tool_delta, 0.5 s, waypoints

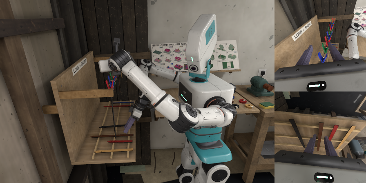R -99 637 910, -50 87 -2, -2 -4 -100, 34. L -149 235 850, -32 37 88, 94 0 34, 64. Base. Camera 1658, -2 39 92, 100 5 0

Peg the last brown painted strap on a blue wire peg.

R507498537502500494500 L478500507502486499500 B500500500
